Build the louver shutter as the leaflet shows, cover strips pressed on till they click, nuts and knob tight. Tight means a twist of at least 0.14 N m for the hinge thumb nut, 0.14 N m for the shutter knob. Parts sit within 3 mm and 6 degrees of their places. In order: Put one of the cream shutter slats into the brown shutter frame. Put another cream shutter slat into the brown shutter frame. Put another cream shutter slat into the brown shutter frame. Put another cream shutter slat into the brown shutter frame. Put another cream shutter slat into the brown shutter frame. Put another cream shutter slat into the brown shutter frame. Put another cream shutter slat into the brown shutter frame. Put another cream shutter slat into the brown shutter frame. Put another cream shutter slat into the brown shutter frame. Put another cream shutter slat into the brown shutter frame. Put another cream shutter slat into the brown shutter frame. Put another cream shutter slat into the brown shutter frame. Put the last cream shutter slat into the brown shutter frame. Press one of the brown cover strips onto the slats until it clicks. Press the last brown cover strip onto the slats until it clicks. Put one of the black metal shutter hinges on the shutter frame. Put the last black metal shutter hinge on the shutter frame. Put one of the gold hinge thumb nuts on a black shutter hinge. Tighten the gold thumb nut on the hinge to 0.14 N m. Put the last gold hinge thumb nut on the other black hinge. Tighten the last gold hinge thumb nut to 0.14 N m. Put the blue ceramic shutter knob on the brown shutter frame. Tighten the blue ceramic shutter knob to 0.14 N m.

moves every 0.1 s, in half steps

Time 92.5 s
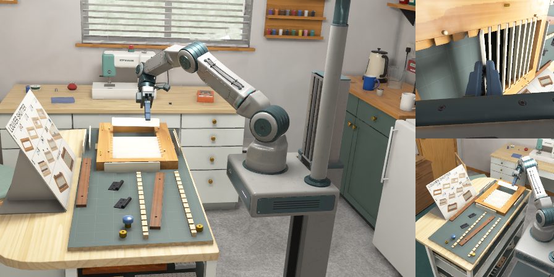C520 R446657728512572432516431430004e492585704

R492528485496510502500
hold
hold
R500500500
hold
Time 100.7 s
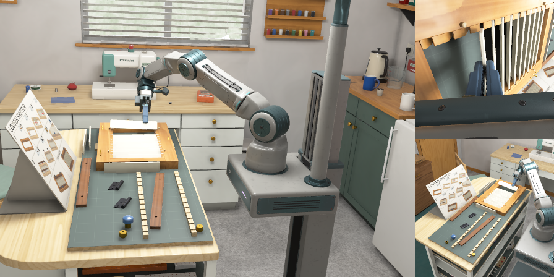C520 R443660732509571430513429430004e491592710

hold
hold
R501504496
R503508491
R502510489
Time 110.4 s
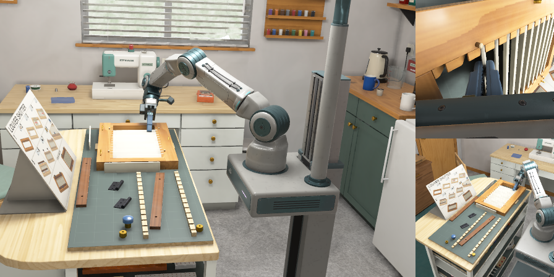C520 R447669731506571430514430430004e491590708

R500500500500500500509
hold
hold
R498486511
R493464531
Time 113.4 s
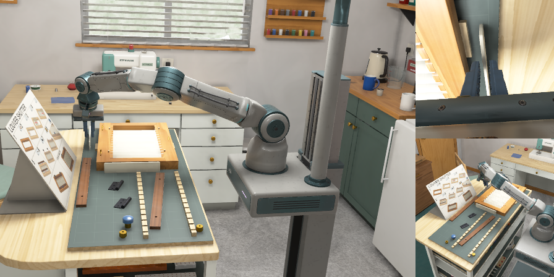C520 R393666697495596526402501478013e474596642

R500522503
hold
hold
hold
R500500500500500500487
hold
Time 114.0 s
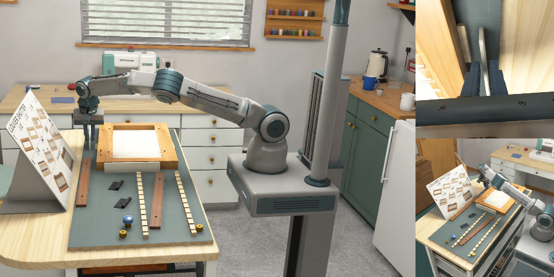C520 R393669698495596526402500478004e473597643

hold
hold
R500484500
R500456500
R507430510499492504500
R518418528496480510500
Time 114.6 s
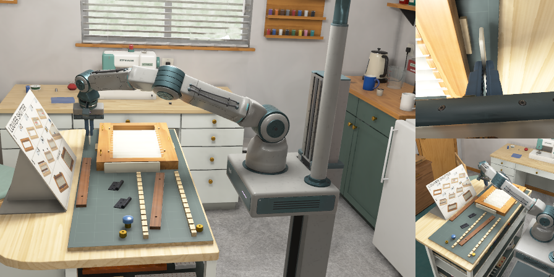C520 R393663698494596526403500477004e475593643

R531434548494464519500e544410511
R546468568491450524500
R558496579487440526500
R562504580483436528500
R564504578478434526500
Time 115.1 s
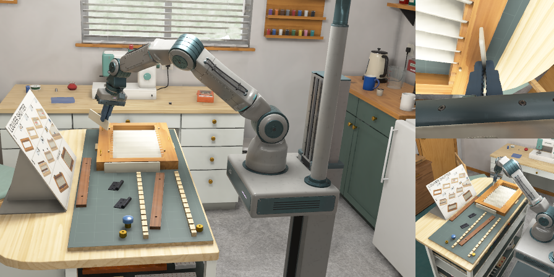C520 R404653712469594510421480442004e489569657

R564502576478434523500
R565502574475434521500
R566502573472434518500e516526635
R569500575468434514500e506554634
R572502575466434510500e502580636
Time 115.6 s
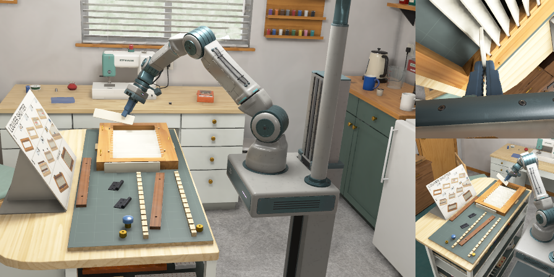C520 R423654734458583463474450417004e497569692

R576506574466436507500e503600634
R577510569466438504500
R568520547472450501500
R546536513483470498500
R522534488493486499500
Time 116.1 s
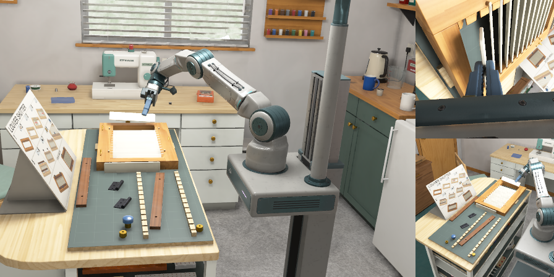C520 R440658748481568429512430430004e499593719

R507520487
hold
hold
hold
R500504494
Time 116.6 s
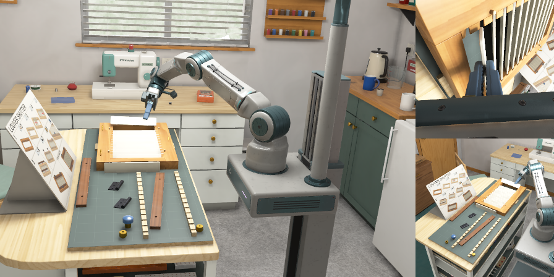C520 R441660746483568428514430430004e498594719

R501508493
R502510489
R502510489
R505510491
R507508493
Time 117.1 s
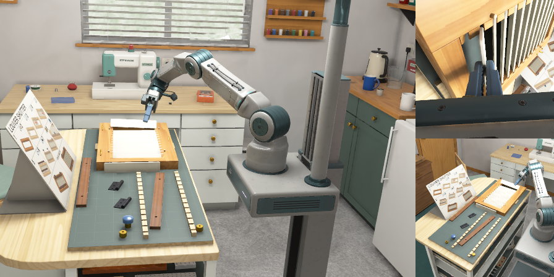C520 R442663744483568428514430430004e498592717

R507510490500498497500
R504512487501496496500
R504518481501494496500
R505522477501496496500
R503520479501496496500
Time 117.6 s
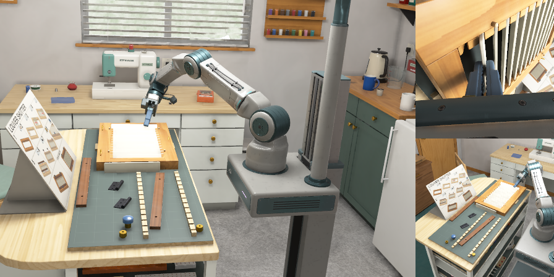C520 R443667740487568428514430430004e496592715

R502516483
hold
R500502497
hold
hold
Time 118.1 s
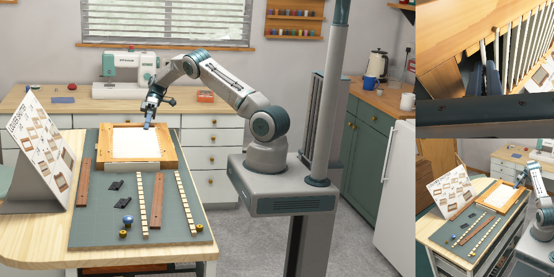C520 R443669738488569428514430430004e495591714

R500500500500500500510
R500500500500500500509
hold
hold
R498488511
R494466530
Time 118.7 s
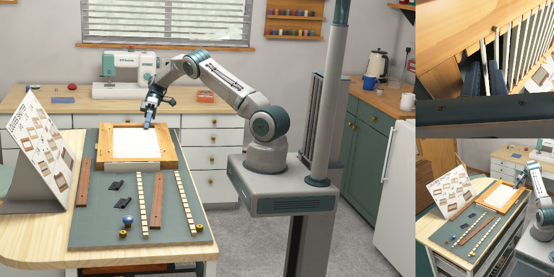C520 R443668738488569429514430430013e495592715

R495444523503500500500
R502432486509502503500
R509440437517504508500e511390420
R518468399524504509500
R521494383529504510500
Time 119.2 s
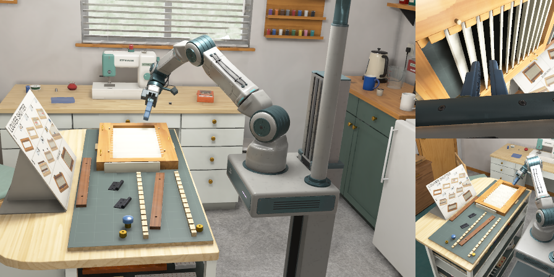C520 R443656734485574435515436424013e498574702

R524502380529502510500
R526502382527502512500
R524504380527502512500
R524504380529504510500
R524502380529504510500
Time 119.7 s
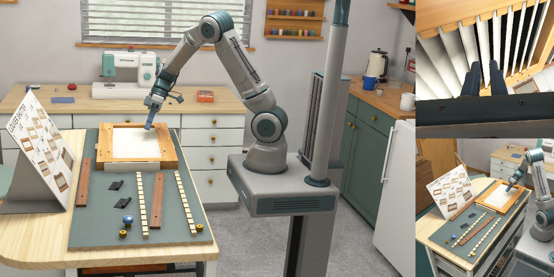C520 R448656703474586455518459411013e513550676

R523502382529502510500
R523502382527500512500
R523500382529500513500
R523500382529502513500
R521504383526502510500
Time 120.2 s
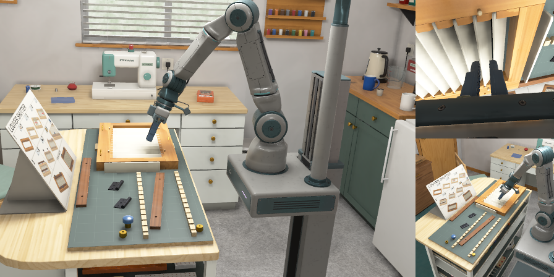C520 R454656669463591481519488403013e533539660

R520512382522500509500
R519516395516500507500
R514518417
R509514449501500501500
R503508479500500500500
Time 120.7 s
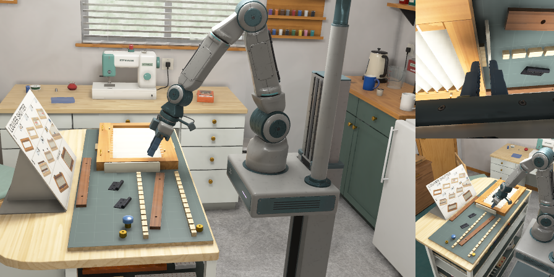C520 R458660645458590492519500402013e537538651

hold
hold
hold
R487514493
R478530488
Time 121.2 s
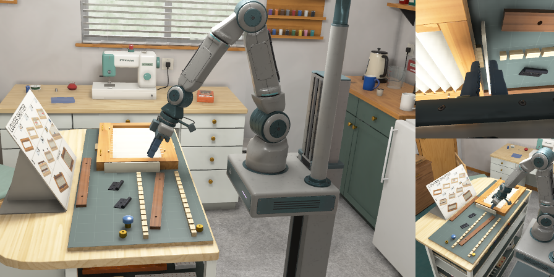C520 R458661644458590492519500402013e536538650

R480538489500498500500
R491534495
R499520499
hold
hold
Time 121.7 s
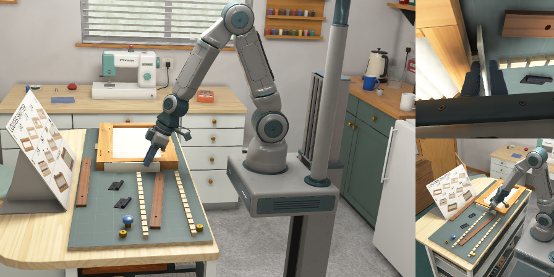C520 R455668642458590491520500402013e527541654

hold
R501498501500500500487
R500500500
R500500500
hold
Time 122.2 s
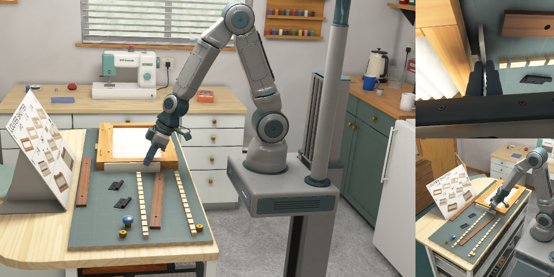C520 R455668642458590491520500402004e527541653

R500496500
R499478499
R499456499
R499438510497500500500
R496426534494500500500
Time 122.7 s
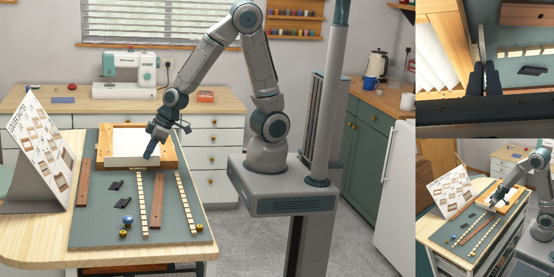C520 R455660642458590491520499402004e535539649

R490436564489502498500
R486466588484500496500
R484494602480500498500
R480504610479500497500
R479502614477502498500
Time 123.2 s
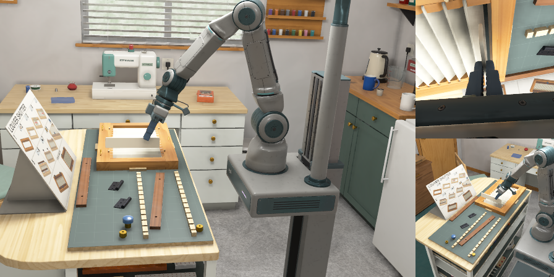C520 R452652665460589478520485403004e535538658

R480504615477500498500e432524535
R482504617477500498500
R481502614479500497500
R481502614479502497500
R483502615479502497500
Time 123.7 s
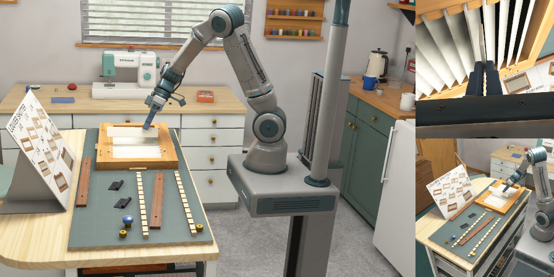C520 R447653695463584461519466408004e517546671

R482502617477502498500
R480502615477502498500
R481502614477502498500
R481500614479500497500
R481500614479500497500e462586596
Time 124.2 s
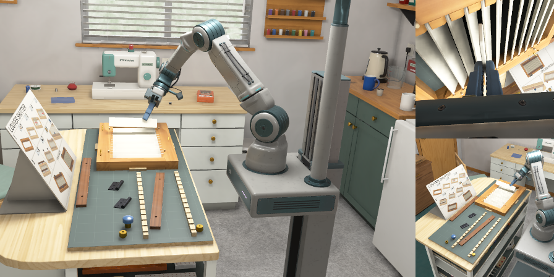C520 R443653722465577447517449416004e504563693

R480502615477502498500e470598600
R479504614477502498500
R480506610477502498500
R485514590480502498500
R493530546487502499500
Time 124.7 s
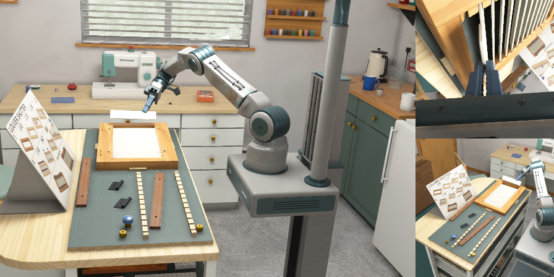C520 R439655753467565432514432428004e500591720

R499536504494502500500
R500522489
R498508493500500500500
hold
hold
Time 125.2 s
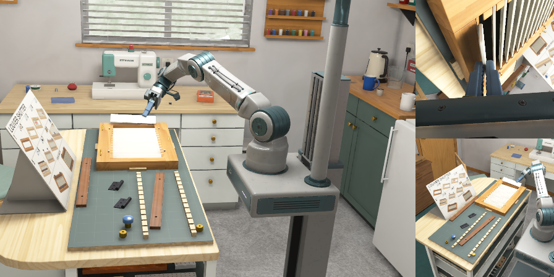C520 R439660753467563430514430430004e500595722

hold
R501504496
R503508491
R502510489
R502510489
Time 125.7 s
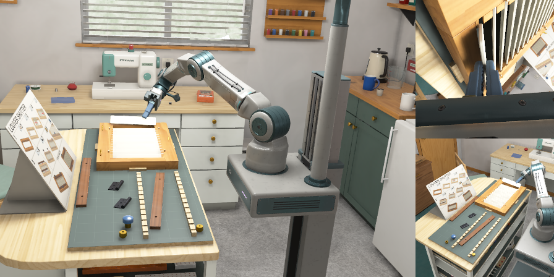C520 R439661752466563430514430430004e500594721

R505510491
R507506493
R504504496500498497500
R501504496500496497500
R498504496500494494500
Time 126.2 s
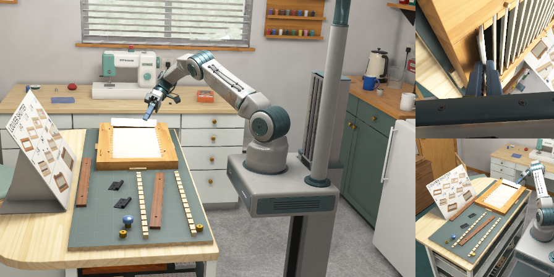C520 R440663750468563430514430430004e499594720

R500502497501496496500
R500502497501496496500
hold
R499500499
hold
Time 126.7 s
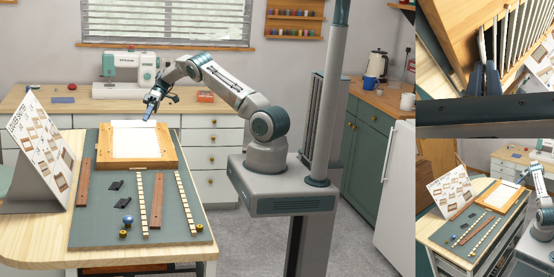C520 R440663749472565429514430430004e498595720

R500500500
hold
R500500500500500500510
R500500500500500500509
hold
hold
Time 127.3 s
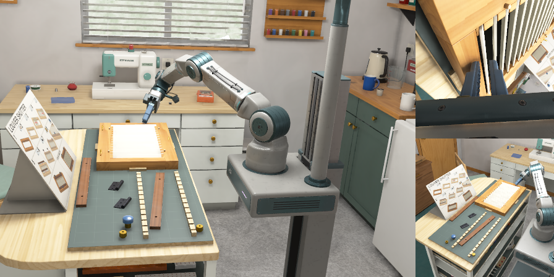C520 R440663750472565429514429430013e498596720

R500496503
R496476519
R491456527501498501500
R489442500506486500500
R486442457513472498500
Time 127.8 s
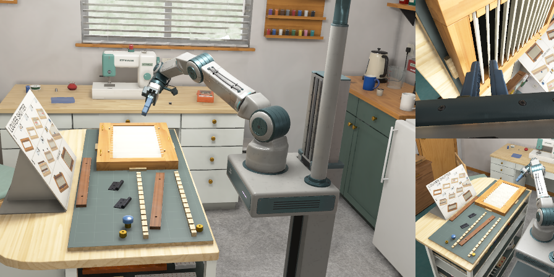C520 R438655751476567429518431429013e499597722

R479464414520458499500
R476492393524448501500e450456410
R475508386527444500500
R472510386527444500500
R473510388526444505500
